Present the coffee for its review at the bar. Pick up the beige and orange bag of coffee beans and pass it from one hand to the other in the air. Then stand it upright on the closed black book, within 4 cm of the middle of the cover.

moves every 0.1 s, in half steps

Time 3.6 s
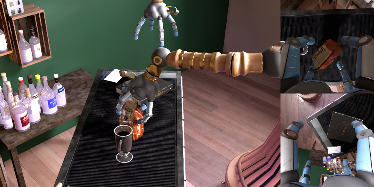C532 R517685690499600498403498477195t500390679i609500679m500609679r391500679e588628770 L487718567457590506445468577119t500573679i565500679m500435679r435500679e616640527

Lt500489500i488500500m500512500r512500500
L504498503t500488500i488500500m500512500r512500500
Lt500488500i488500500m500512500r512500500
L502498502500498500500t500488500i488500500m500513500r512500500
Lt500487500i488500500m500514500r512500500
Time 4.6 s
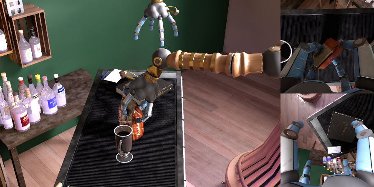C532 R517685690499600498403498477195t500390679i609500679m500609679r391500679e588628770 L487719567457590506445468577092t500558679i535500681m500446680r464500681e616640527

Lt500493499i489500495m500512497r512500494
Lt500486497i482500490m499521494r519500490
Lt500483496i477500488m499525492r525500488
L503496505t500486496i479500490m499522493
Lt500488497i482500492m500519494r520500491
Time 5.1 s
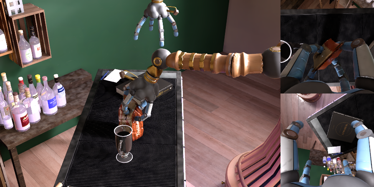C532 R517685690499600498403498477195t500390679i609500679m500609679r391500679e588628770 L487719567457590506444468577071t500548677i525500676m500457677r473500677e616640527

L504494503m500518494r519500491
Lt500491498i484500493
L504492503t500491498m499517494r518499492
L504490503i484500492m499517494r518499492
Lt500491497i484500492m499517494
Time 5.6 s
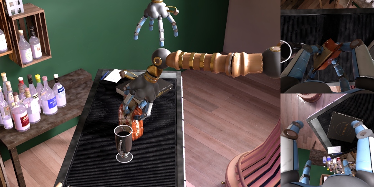C532 R517685690499600498403498477195t500390679i609500679m500609679r391500679e588628770 L487719568457590506444468577065t500545677i522500676m501460677r476501677e616640527

Lt500491498i483500492m499518494r518499492
Lt500490497r518499491
Lr518499491
Lt500490497i482500491m499519493r519499491
R502498502498502500500t500505500i495500500m500495500r505500500 L506490503
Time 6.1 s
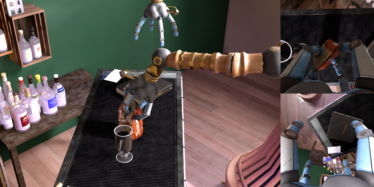C532 R517685690499600498403498477195t500390679i609500679m500609679r391500679e588628770 L487719567457590506444468577062t500543677i521500677m500461678r478501677e616640527

R498498502494506499500t500511500i489500500m500489500r511500500 L506478503t500490497
R494500499486510496500i491500500m500491500r509500500 L505456507500504500500t500490497i483500491m500519492r519499490
R488502496479518491500t500506502i490500503m500490503r510500503 L504432515500510500500i483500491m500519492
R487504494473524488500t500496500i500500499m500500499r500500499 L506412529500516500500t500490497i483500491
R487504492468528487500t500499499i498500499m500499499r502500499 L509406548500524500500m499520492r519499490
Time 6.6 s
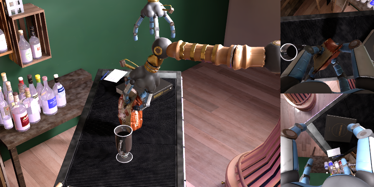C532 R515686688504598483400503491177t500400680i597500681m500597681r403500681e588634771 L488705571457590509450468581060t500541677i519500677m501462678r479501677e616633526

R489504492464530487500t500501498i500500498m500500498r500500498 L510412566500532500500i483500491
R491504493464530487500t500504500e508550515 L512426581500536500500
R491506493464530487500t500513502i482500502m500482502r518500502e511546520 L513438593500538500500t500490496i482500490m499520492r519500490
R491506491463530489500t500502500i501500500m500501500r499500500e513556520 L514450599500540500500
R493506491464532487500i503500500m500503500r497500500 L515462603500540500500
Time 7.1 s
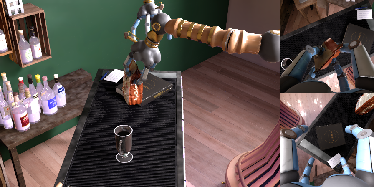C532 R511687684507586449403517517160t500408680i588500680m500588680r412500680e592647778 L491687594463590522481469593058t500541677i518501677m501463678r480501677e612627531

R495504491464532487500 L515470605500540500500r519499490
R495506493464530487500i504500499r496500499 L514478607500540500500t500490497
R497506492464530487500t500499500 L514482609502538500500
R498506490464530487500 L514488607502536498500
R496506489463530489500e532574513 L515492605500534500500t500490496i482499490m499520491
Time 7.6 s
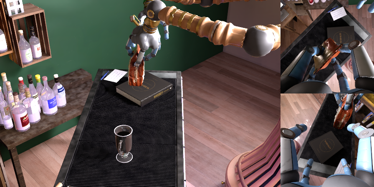C532 R508688680498564423415540535174t500403679i597500679m500597679r403500679e599667784 L494682623474590535516469594058t500540677i518501677m501463678r481500677e601627542

R496506489463532489500e535574511 L514494595500528500500r519500490
R496508485464532487500e536578503 L513496579502522500500
R496508483466528487500e535576495 L510496558502516500500
R497508481469526489500e532568489 L507498535502510500500
R496506483475520492500e524552487 L506496517
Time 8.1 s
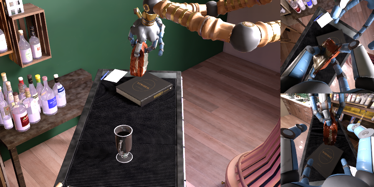C532 R505690675480538410433562541175t500403679i597500679m500597679r403500679e610687787 L497682643481590539534468589057t500540677i517502677m500463678r482500677e594628553

R500504488482512495500e514536486
R501500494490508499500 L504496499t500490497
R502498498
Lm500521492
Li482498490m500521491
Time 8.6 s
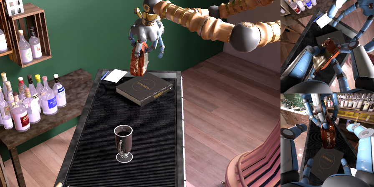C532 R504690673475530408437567539175t500403679i597500679m500597679r403500679e613692786 L497682644481590540534468588056t500539677i517502677m501463678r482500677e594629553

Lt500490496r519500489
Lm499521491
L504496501
R506496499 L504498499
Lm499521491
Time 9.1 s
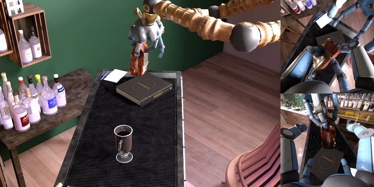C532 R505690673475530408437567539175t500403679i597500679m500597679r403500679e613692786 L497682644481590540534468588055t500539677i516502677m501464679r482499677e594629553

L502498500t500490496
R504498501
L504496501
hold
hold
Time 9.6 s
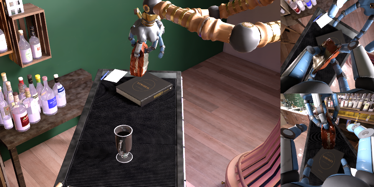C532 R505690673475530408437567539175t500403679i597500679m500597679r403500679e613692786 L497683644481590540534468588055t500539677i516502677m501464679r482499677e594629553

hold
hold
R498502488t500504500i496500500m500498500r504500500
R492506471502500502500t500510500i491500500m500492500r509500500 Lr519501490
R486510445503500508500t500512500i488500500m500489500r512500500
R481516426502500510500t500509500i488500500m500489500r512500500
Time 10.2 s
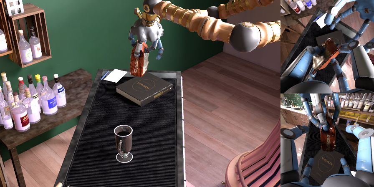C532 R502692667474531408435565540159t500411679i590500679m500590679r410500679e610692782 L497682644481590540534468588055t500539677i516502677m501464679r482499678e594629553

R479520424t500505500i488500500m500489500r512500500e466494444 Li482498490r519501489
R482518433501502504500t500504500i488500500m500489500r512500500e469490451
R489512452t500505500i488500500m500489500r512500500
R496506473t500507500i488500500m500489500r512500500
R501500492t500508500i488500500m500489500r512500500 Lm499521491
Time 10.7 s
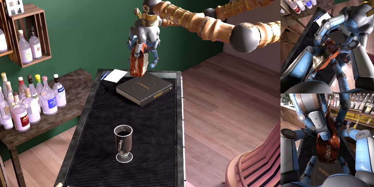C532 R497697651473531409433562541135t500420679i572500679m500574679r428500679e604691771 L497683643481590540534468588055t500539677i516502678m502464679r483499678e594629553

R502498498t500509500i488500500m500488500r512500500
Rt500510500i488500500m500488500r512500500 L504496503t500489496
Rt500511500i488500500m500488500r512500500 Li481498489
Rt500512500i488500500m500488500r512500500
Rt500512500i488500500m500487499r512500500 Lm498521490r518501490
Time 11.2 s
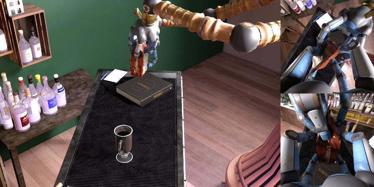C532 R497697651473531409433562541106t500434679i557500679m500560680r442500679e604691771 L497682643481590540534468588053t500538677i516502678m502464679r484499677e594629553

Rt500512500i487500500m500487499r501500500
Rt500512500i499500499m500486499
Rt500512500m500486499r499501499
Rt500512500m500486499
Rt500512500m500499499
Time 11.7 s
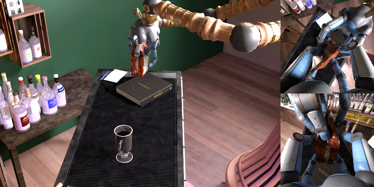C532 R497697651473531409433562541077t500452679i555500679m501548680r440499680e604691771 L497683643481590540534468588053t500537677i516502677m501464679r484499677e594629553

Rt500513500
Rt500504498i494500499m499490497r507501498
R504498503500500500500t500508496i484500497m499478495r517500497 Lm499522490
R504498503t500513494i476499494m499469491r525500494
Rt500516494i476500493m500472490r524501494
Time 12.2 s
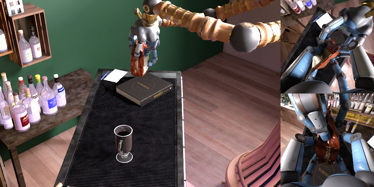C532 R497697650473531409433562541065t500458678i550500678m500543679r446499678e604691771 L497683644481590540534468588052t500537677i515502677m501465679r484499677e594629553

Rr521501494
Rt500514495i481501494m500478492r519501495 Lr518501490
hold
R503498505m499480492
Rt500512496i483501494m499480492r517501495
Ri483501494r517501495 Li482498490m499520491
Rt500513495 Lt500490496r518500489
Ri482501494m499480492r518501495
hold
Lm499520491
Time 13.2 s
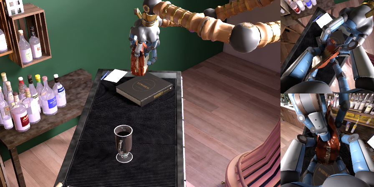C532 R497696651473531409433562541052t500463678i542499677m502535678r454499678e604691771 L497683644481590540534468588051t500537677i514501678m501467678r485500677e594629553

Rt500513495r517501494 Lt500493498i488499492m499516493r513500492
Ri483501494 Lt500511502i515499501m499493500r485500502
Rm498480491 L504492501t500533503i546499504m499465502r452500504
Rr517501494 Lt500539501i559499500m499456500r447500502
Lt500532499i553499496m500459497r452500498
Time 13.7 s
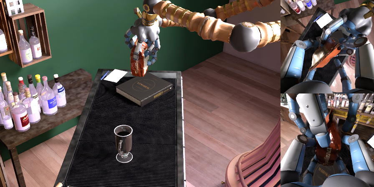C532 R497697651473531409433562541051t500464678i542502677m501535678r454499678e604691771 L497682644481590540534468588119t500572680i562500682m500433680r440500682e594628553

Rt500513495 Lt500515499i531500496m500478498r470500497
Ri483498494 Lt500504500i511500498m500493499r486500498
Li501500500
Ri483498494m499479491r518501494 Lt500499500
hold
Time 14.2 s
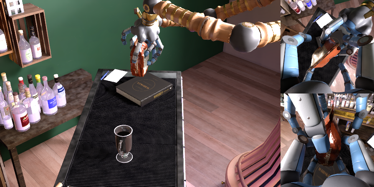C532 R497697651473531409433562541050t500465678i542502677m501534678r454499678e604691771 L497682644481590540534468588141t500580679i581500679m500419679r420500679e594629553

R504500503 L504492503i499500500m500501500
R504508503500500500500i482498494 L504480501
R505522507500500498500 L507460497
R508538515503500496500t500513495 L509438491
R513548524505500495500 L517428478
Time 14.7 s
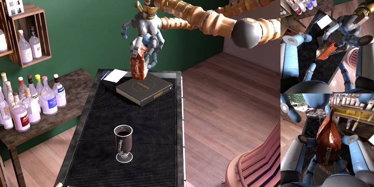C532 R498704653474533409435563542049t500465678i541502678m501534678r454499678e605693771 L498672642481590540534468588140t500580679i580500679m500420679r420500679e595624552

R517548535505500493500i483498493e510510512 L530432460
R518546541505500493500r519501494e514508516 L541446443
R518544541505500495500e514512512 L548464434
R517544533505500495500 L551478429
R513542524i482497493 L553488427
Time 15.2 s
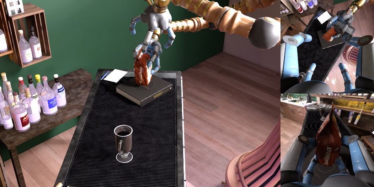C532 R502718662476538411439565545048t500466678i541503678m501534678r455499678e611698776 L510661624480590540534468589140t500580679i580500679m500420679r420500679e606619539

R508536517 L553494429
R504532511 L553498431
R503522507 L550498439
R504514503 L542498450
R504510503t500513495 L532500462
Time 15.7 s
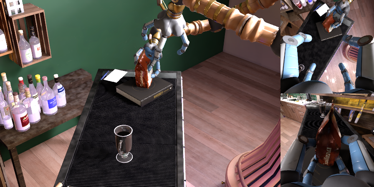C532 R503724664476538411438565545047t500465678i541501678m503532677r456499677e613702775 L522661607481590540534468588140t500580679i580500679m500420679r420500679e621621524

Rm498481492 L520500477
Rm497481492 L512498490
R502502500502500498500
hold
R504502501
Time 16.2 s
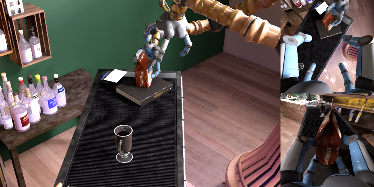C532 R502725664476539411439565545045t500466678i541502678m503531678r456499677e613702775 L524661604481590540534468588140t500580679i580500679m500420679r420500679e624621522

Rt500513494m497482491
Rr518501494
hold
Ri482498493
L501498504
hold
hold
L504498503
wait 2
Rm497482492
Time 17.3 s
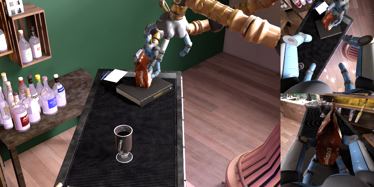C532 R503725664476539411439565545045t500466678i541502678m503531677r457498677e613702775 L524661605481590540534468588140t500580679i580500679m500420679r420500679e624621522

R503502505t500500499i494498498m497496497r505502498
Rt500473503i520498502m497527503r481502502
R504500503t500457502i540498502m496548502r462502502
Rt500461500i540497499m496550499r462502500
Rt500470498i532499498m496547497r470501499
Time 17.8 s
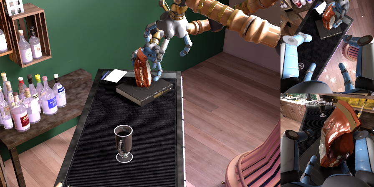C532 R503725665476539411439565545128t500423680i579501680m502570680r421500680e613702775 L524661605481590540534468588140t500580679i580500679m500420679r420500679e624621522

Rt500487498i518498497m496540494r488500498
Rt500496499i506499499m499512498r498500499
Ri498500500m500495501r502500500
Ri496500501m500490503
R508492515i496500501
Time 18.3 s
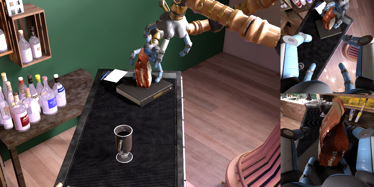C532 R503725665476539411439565545152t500415679i586500678m500587678r415500679e613702775 L524661605481590540534468588140t500580679i580500679m500420679r420500679e624621522

R512484530e504494517
R517474551e511492532
R520462570e518490541
R523452578504500499500e515478549
R523446578510498498500e507462552
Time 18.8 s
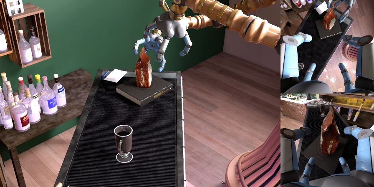C532 R507716682475541412440564547150t500415679i585500679m500585679r415500679e619700786 L524661605481590540534468588140t500580679i580500679m500420679r420500679e624621522

R521442574519498495500e494444552
R520440568523498493500e486430551
R516442555521498493500e484432540
R514452541515500494500e486446526
R510466526508500497500e488462514
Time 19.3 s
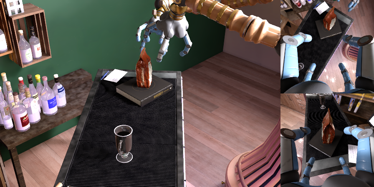C532 R511702697478557421443558558149t500415679i585500679m500585679r415500679e618685800 L524661605481590540534468588140t500580679i580500679m500420679r420500679e624621522

R506478515504498499500
R503490508
hold
hold
R504498501
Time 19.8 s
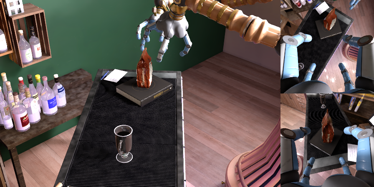C532 R512701698479558421442558558149t500415679i585500679m500585679r415500679e618682801 L524661605481590540534468588140t500580679i580500679m500420679r420500679e624621522

hold
hold
hold
hold
hold
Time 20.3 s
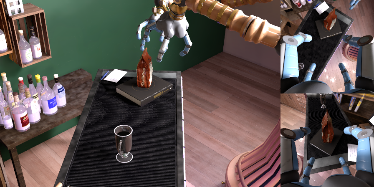C532 R512701698479558421442558558149t500415679i585500679m500585679r415500679e618682801 L524661605481590540534468588140t500580679i580500679m500420679r420500679e624621522

hold
hold
hold
hold
hold
